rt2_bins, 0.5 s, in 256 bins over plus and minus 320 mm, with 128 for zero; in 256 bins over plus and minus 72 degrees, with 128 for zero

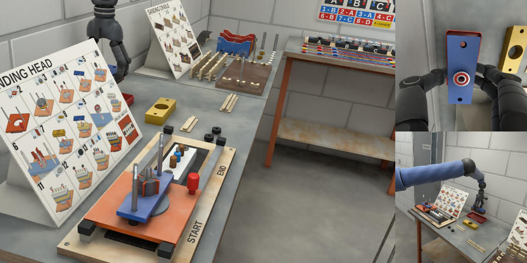R 955 -456 120, -1 0 -100, -100 8 1, 49, tips 0 -36 176, 15 36 177, -15 36 178. Base. Camera 494 626 521, 12 -89 -44, -98 -19 10

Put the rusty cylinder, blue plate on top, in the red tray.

0 128 128 117 128 128 128 197 128 128 128 128 128 128 128 128 128 128 128 128
